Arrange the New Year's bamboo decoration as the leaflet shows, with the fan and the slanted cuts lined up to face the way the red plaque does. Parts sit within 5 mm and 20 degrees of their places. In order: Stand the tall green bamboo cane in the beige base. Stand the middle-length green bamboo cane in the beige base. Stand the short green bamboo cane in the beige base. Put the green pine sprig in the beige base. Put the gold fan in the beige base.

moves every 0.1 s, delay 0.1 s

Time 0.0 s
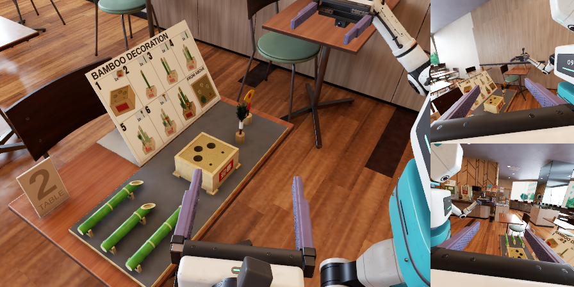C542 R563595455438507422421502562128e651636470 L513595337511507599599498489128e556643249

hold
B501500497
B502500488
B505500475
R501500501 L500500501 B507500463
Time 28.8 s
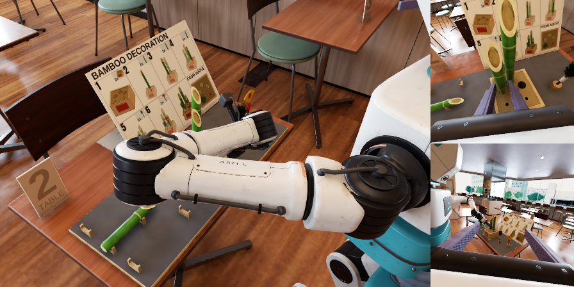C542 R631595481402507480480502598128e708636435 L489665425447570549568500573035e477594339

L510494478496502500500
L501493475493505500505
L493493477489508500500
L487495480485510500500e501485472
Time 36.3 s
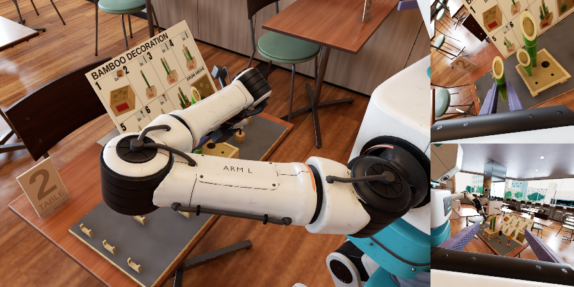C542 R631595480402507480480502598128e708636435 L482647405444580521572535559022e477584328

L519499513516489502500e503500528
L519499514515489503500
L518499515515489503500
L518500516516489502500e509503539
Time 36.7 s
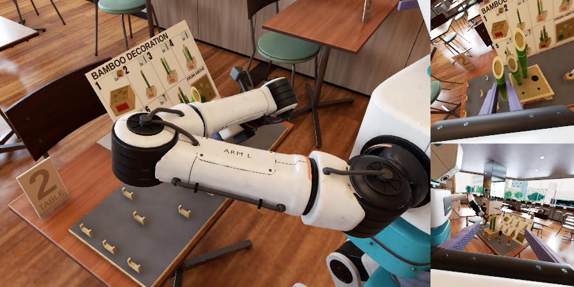C542 R631595480402507480480502598128e708636435 L490647411436571529559522577022e478585340

L518500518516489502500e514493543
L518501520515490502500e520486546
L517501524511492502500e522485544
L515501526507494501500e524484539
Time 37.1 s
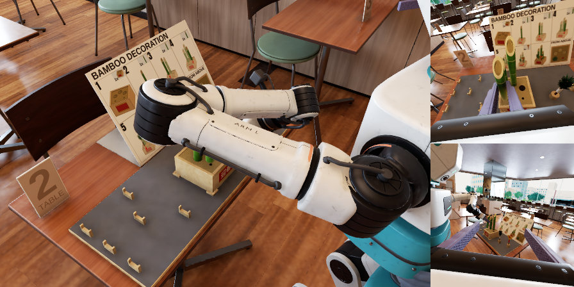C542 R631595481402507480480502598128e708636435 L498647420428561534546505589022e483582359

L511501522504497500500e520484527
L507501517e514491516
L503500511
L502501506
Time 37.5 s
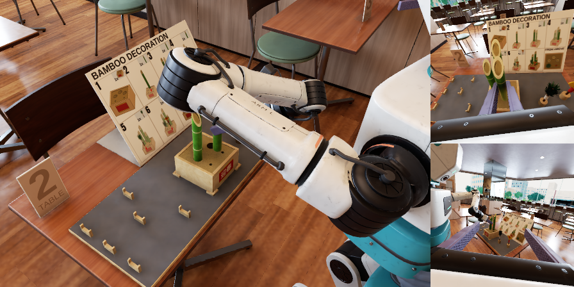C542 R631595480402507480480502598128e708636435 L502647429427559534542501591022e491577372

L501500503
L501500501
hold
hold
L500500500
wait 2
L494501509500497500500
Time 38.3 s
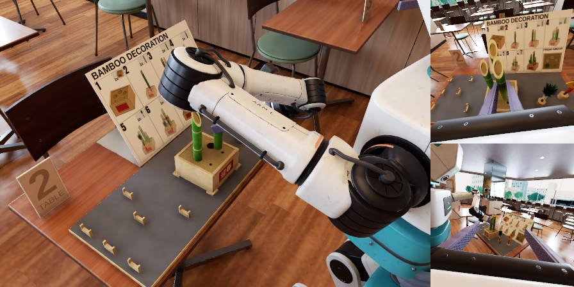C542 R631595481402507480480502598128e708636435 L502648430427559534542501591022e492577373

L489502517500495500500
L489504517500494500500
L492505513501494500500
L495506508501495500500
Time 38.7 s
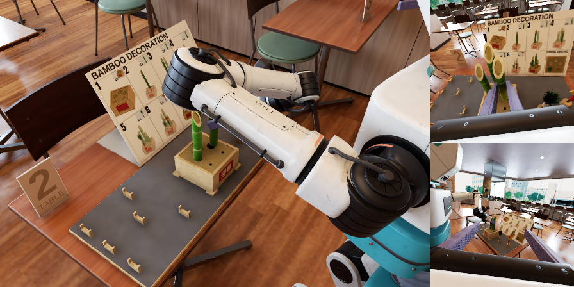C542 R631595481402507480480502598128e708636435 L498649435425559529536501593022e493579375

L498508504500496500500
L499508501
L500507500
L500506500
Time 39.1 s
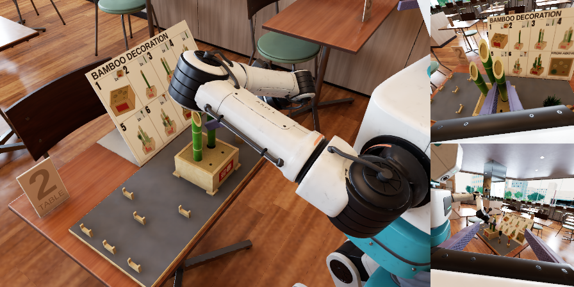C542 R631595481402507480480502598128e708636435 L497652437423559524531501595022e495581378

L500506500
L500504500
hold
hold
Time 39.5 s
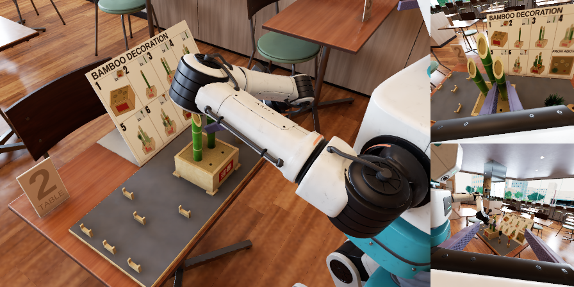C542 R631595481402507480480502598128e708636435 L497654437423559524531501595022e495583379

L500509500
L500517500
L500520500
L500519500
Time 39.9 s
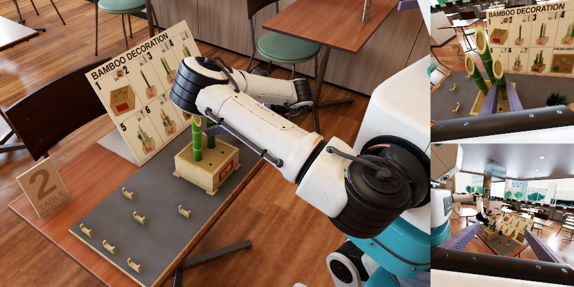C542 R631595481402507480480502598128e708636435 L497658437423559524531501595022e495585380

L500515500e503505504
L500510500500500500514e501503502
L500504500500500500513e499502500
Le500501500
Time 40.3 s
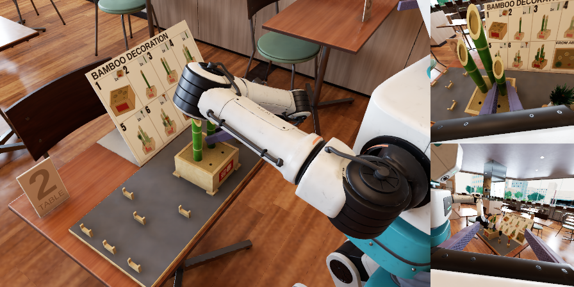C542 R631595481402507480480502598128e708636435 L497664437423559524531501595022e496589381

hold
hold
hold
hold
